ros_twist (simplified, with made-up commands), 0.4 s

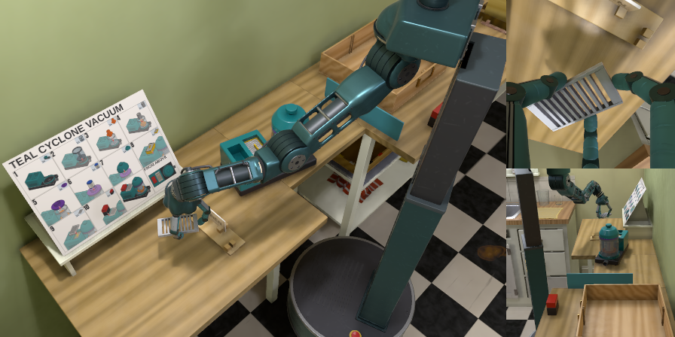R 460 437 1002, 0 0 -100, -92 39 0, 61, tips 0 -41 152, 32 18 152, -34 19 152. Base. Camera -47 1025 2096, 30 -59 -75, -89 -45 0

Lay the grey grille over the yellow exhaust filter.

twist: {linear: {x: 0.007, y: -0.112, z: 0.010}, angular: {x: -0.01, y: -0.03, z: -0.53}}
gripper: {position: 0.046}
thumb: {thumb_x: 0.000, thumb_y: 0.000, thumb_z: 0.000}
index: {index_x: 0.000, index_y: 0.000, index_z: 0.000}
middle: {middle_x: 0.000, middle_y: 0.000, middle_z: -0.002}
cmd_vel: {linear: {x: 0.000, y: 0.000}, angular: {z: 0.000}}
